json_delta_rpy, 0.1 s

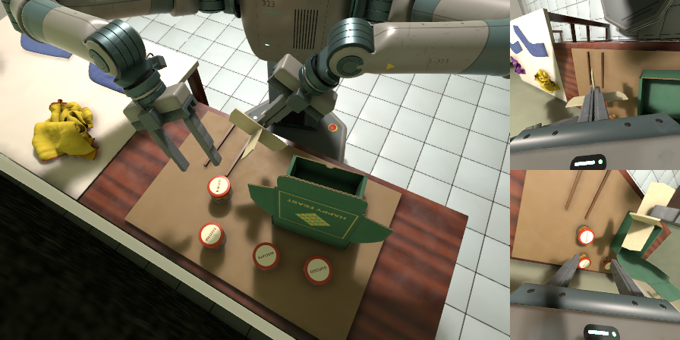R 588 -120 192, 26 41 -87, -11 91 40, 76. L 459 -5 187, 4 -58 -82, 15 81 -57, 2. Camera 864 107 746, -44 -17 -88, -22 97 -7

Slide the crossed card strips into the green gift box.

{"right": {"position": {"x": 17.8, "y": 4.7, "z": -13.4}, "rotation": {"roll": -3.3, "pitch": -1.1, "yaw": -0.3}}, "left": {"position": {"x": 10.3, "y": 18.5, "z": -3.0}, "rotation": {"roll": 3.9, "pitch": 0.1, "yaw": 0.0}, "grip": 0.00}}
